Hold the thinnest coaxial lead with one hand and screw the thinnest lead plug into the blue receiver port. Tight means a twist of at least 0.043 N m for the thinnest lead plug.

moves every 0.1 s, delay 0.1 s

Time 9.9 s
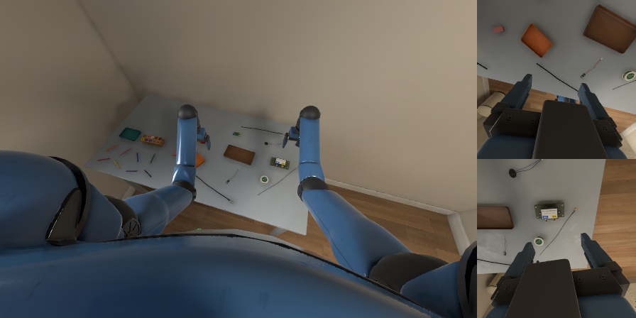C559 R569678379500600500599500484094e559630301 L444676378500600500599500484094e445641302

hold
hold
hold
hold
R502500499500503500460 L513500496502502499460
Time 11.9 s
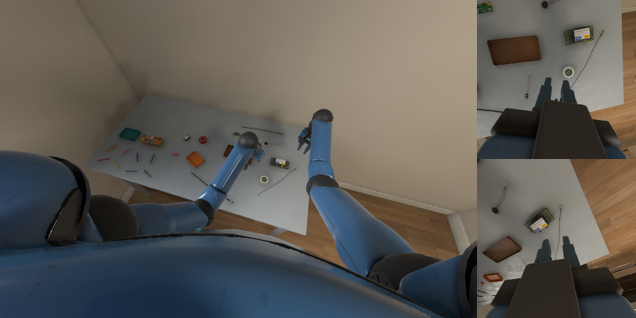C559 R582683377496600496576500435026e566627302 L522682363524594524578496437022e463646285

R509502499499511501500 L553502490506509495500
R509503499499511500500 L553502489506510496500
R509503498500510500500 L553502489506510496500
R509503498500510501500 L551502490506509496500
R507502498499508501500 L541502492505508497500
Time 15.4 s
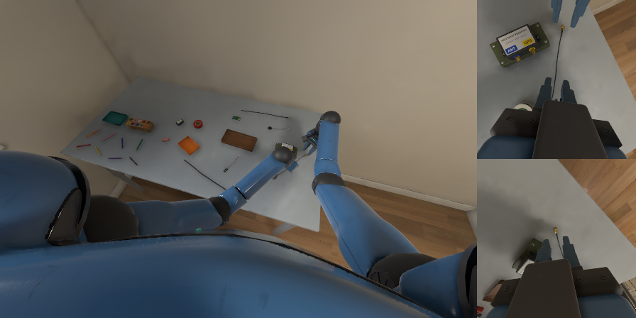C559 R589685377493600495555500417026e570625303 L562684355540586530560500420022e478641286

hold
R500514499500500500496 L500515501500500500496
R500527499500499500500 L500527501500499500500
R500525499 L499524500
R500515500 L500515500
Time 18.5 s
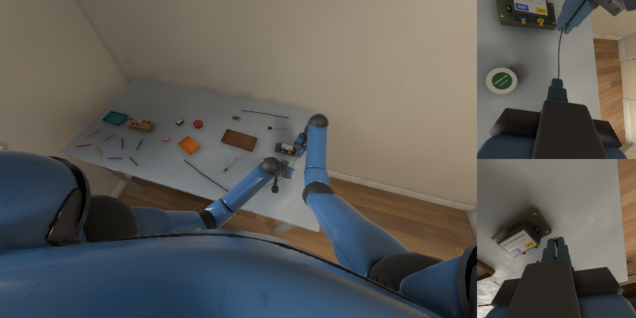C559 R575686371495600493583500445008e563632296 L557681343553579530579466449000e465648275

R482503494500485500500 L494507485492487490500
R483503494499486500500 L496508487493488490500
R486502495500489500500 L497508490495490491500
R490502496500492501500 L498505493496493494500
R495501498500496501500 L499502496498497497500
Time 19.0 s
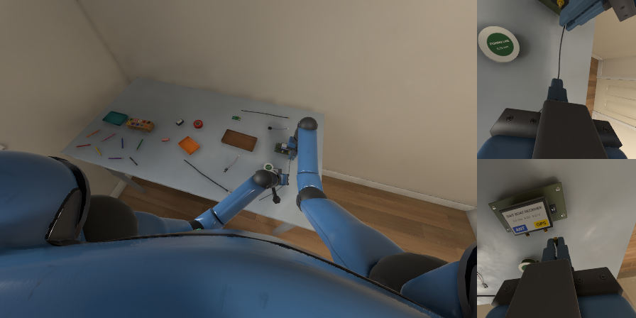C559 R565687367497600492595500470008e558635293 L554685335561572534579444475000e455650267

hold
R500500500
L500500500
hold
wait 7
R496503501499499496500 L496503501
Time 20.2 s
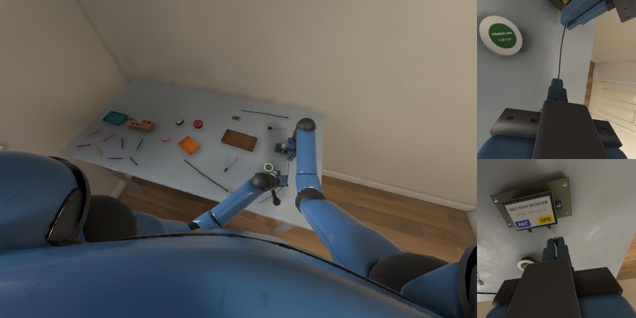C559 R565688367497600492596501472008e558635293 L554686335562571534579443477000e455650266

R492506503497499491500 L492505503
R489504504496500487500 L488504504
R486500505496500486500 L486501505
R485499505496500485500 L485500505
R486500504496500485500 L486500505
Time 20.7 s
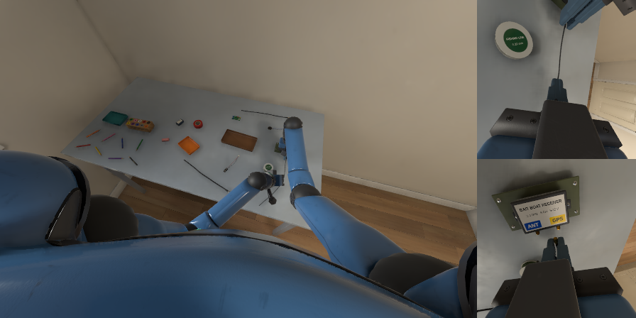C559 R560689369514598487595483473008e552633296 L550687336562571534579443477000e452651265

R490500505497500488500 L490500506
R494499507498500492500 L494500506
R498499508499500496500 L498500507
R501499507 L501500507
R501500505 L501500505
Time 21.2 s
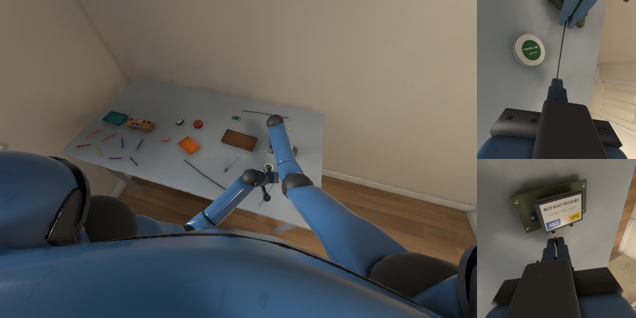C559 R555689372533593482589463474008e545626304 L545687340562571534579443477000e452651265

hold
hold
hold
hold
hold
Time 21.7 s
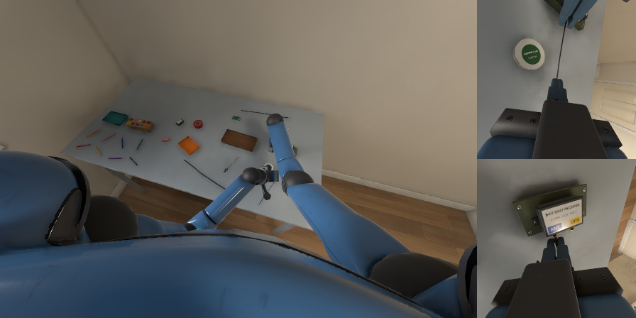C559 R556689373533593482589463474008e545625305 L545687341562571534579443477000e452651265

hold
hold
hold
hold
R500499501 L501500500
R500499502 L501499501
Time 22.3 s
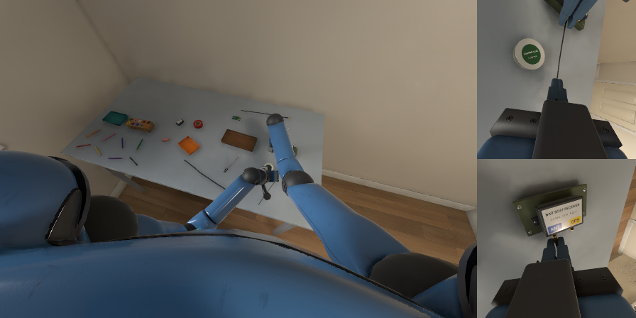C559 R556689373533593482589463474008e545625305 L545687341562571534579443477000e452651265

R501499502 L501499502
R501499502 L501500502
hold
R500500501 L500500501
R500500501 L500500501
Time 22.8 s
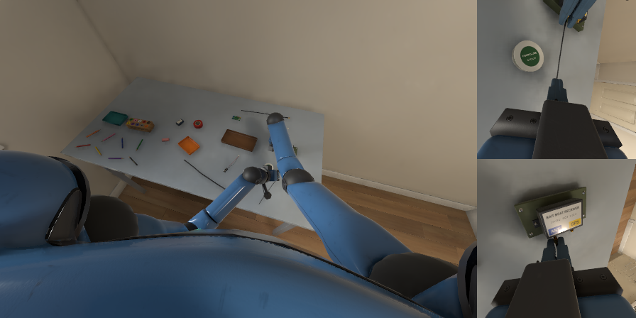C559 R556689374533593482589463474008e545624306 L546687342562571534579443477000e452651266

R501499502 L500499501
L500499501
R500499501
L500500500
R500500501500500500500
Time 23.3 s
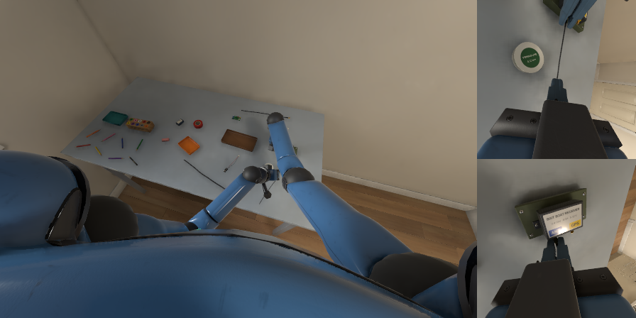C559 R556689375533593481589463474008e545623307 L546687343562571534579443477000e453651266

hold
hold
hold
hold
R500500501502500507500
R500500501505500515500
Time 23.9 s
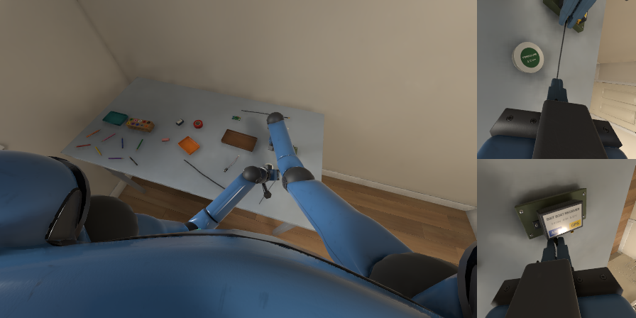C559 R556689375531593481590465474008e546624307 L546687343562571534579443477000e453651267

R500500501506500517500
R500500500506500517500
R499500501505500517500
R499500501505500517500
R499500501505500517500
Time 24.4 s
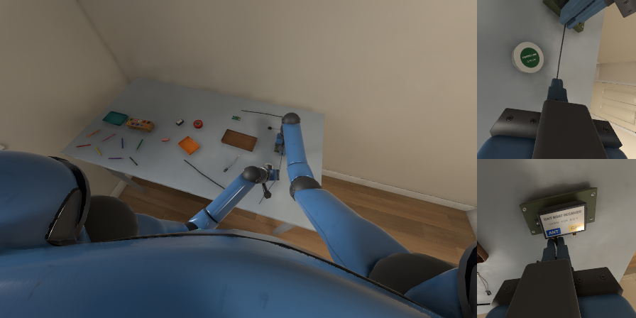C559 R556689375502599490596495472008e553629301 L545687343562571534579443477000e453651267

R499500501506500517500
R499500500506500517500
R499500500505500517500
R499500500505500517500
R499500501505500517500
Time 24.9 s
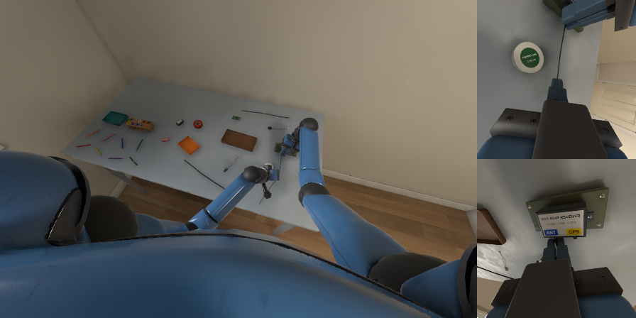C559 R555689375469595500592530474008e561633296 L545687343562571534579443477000e453651266

R499500501505500517500
R499500500505500516500
R499500500503500509500
R499500499
hold
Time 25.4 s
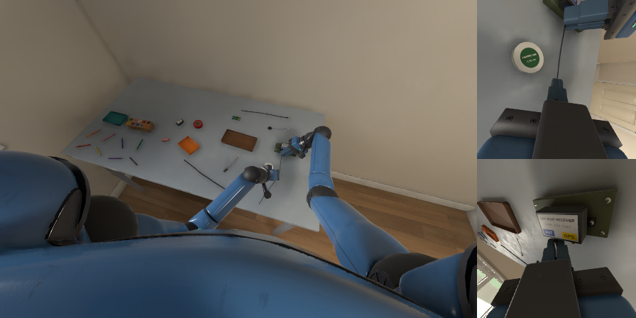C559 R555689375443582507579557477008e566633294 L545687343562571534579443477000e452651266

R498500498
hold
hold
hold
hold
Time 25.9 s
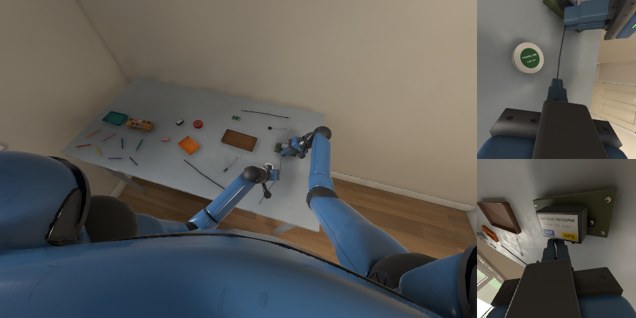C559 R555689375444582507580556477008e566633294 L545687342562571534579443477000e452651266

hold
hold
hold
hold
hold
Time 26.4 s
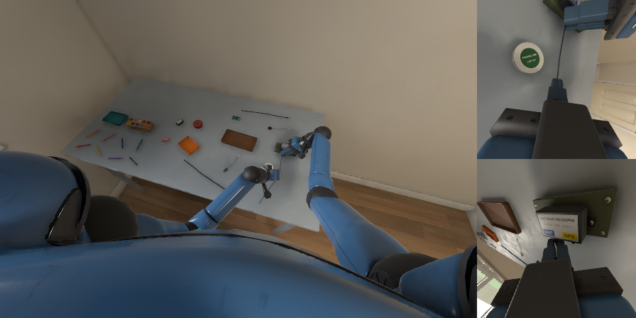C559 R555689375444582507580556477008e566633294 L545687342562571534579443477000e452651266

hold
hold
R498500498500500501510
R498500498500500501508
hold
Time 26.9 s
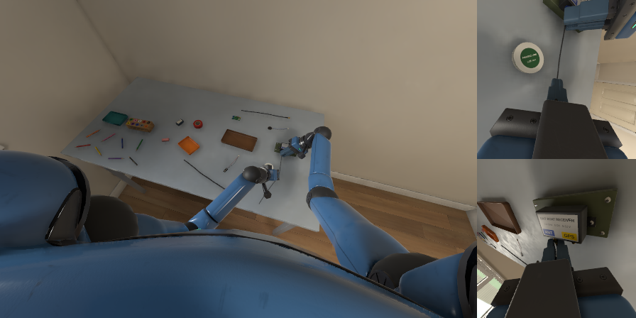C559 R555689375443582508579557477008e566633294 L545687342562571534579443477000e452651266

hold
hold
hold
R501500500497500492500
R502501501493500478500
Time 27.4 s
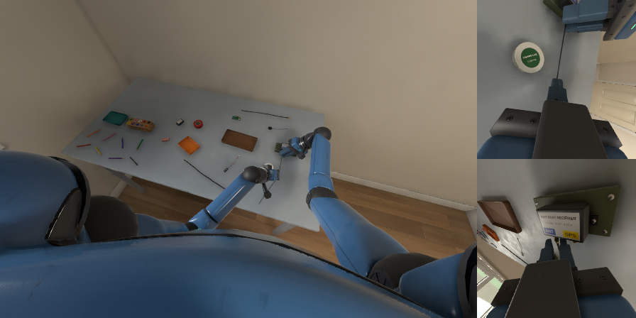C559 R555689375443582507579557477016e567634294 L546687343562571534579443477000e453651266

R501501502489500464500
R501501501486500454500
R501499500486500452500
R501498500488500458500
R501498500492500470484
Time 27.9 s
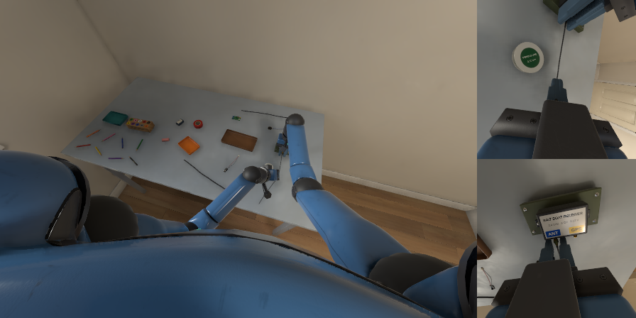C559 R556690375506599489596491472016e552629302 L546687343562571534579443477000e453651266

R501498500496499486500
hold
hold
hold
hold
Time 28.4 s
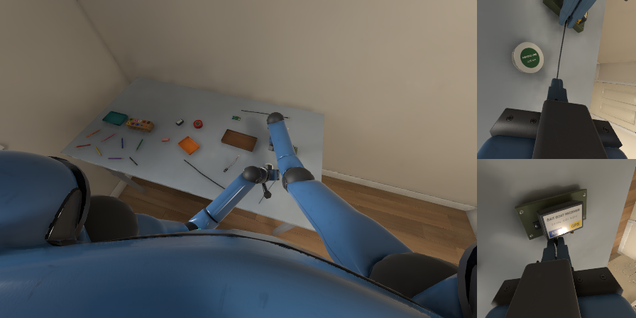C559 R556689375533593482590463475008e545623307 L545687343562571534579443477000e453651266

R499500500502500507500
R499500500506500521500
R499501500511500536500
R498501500514500546500
R498500500514500546500
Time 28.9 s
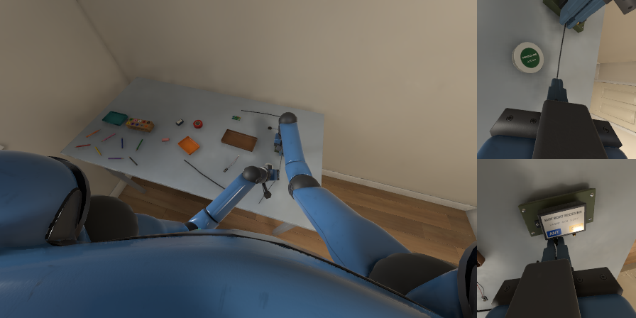C559 R556689375502599490596495473008e553629301 L546687343562571534579443477000e453651266

R498500500511501539500
R499499500508501527510
R499500500504500512507
R499500500501500503500
hold
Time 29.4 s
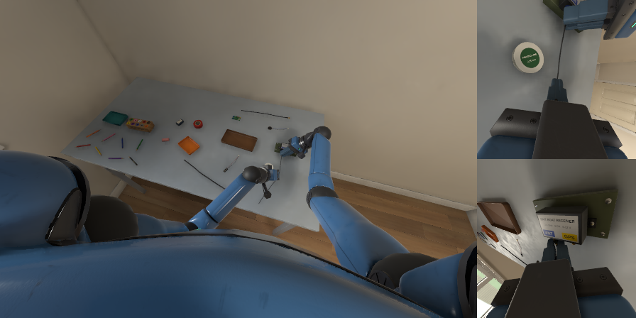C559 R555689375443582507579557478008e566633294 L545687343562571534579443477000e452651266

hold
hold
R501500500497500492500
R501500500493500478500
R500500500489500464500
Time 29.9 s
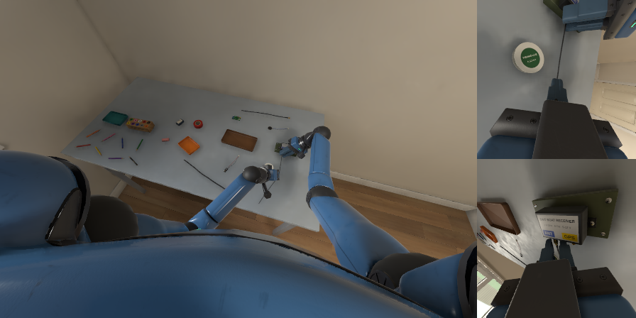C559 R555689375447585506582553476015e566633295 L545687343562571534579443477000e453651266

R500500499486500454500
R501499500486500453500
R501499500488500458500
R501498500491500470485
R501498500496499486500
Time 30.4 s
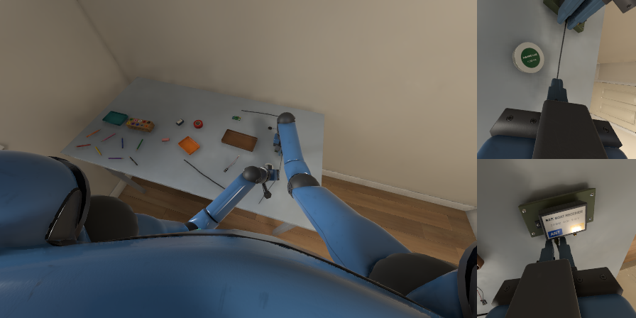C559 R556690375521597485593476473015e549626304 L546687343562571534579443477000e453651266

hold
R501500499500500499500
R500499499
hold
R499500499502500508500
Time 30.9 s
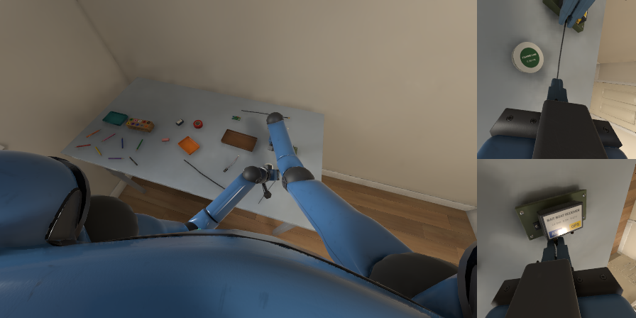C559 R556689375533593482589463474008e545623307 L545687343562571534579443477000e452651266

R499500500506500522500
R498501500510500536500
R498501500514500546500
R498500500514500546500
R498500500512500539500
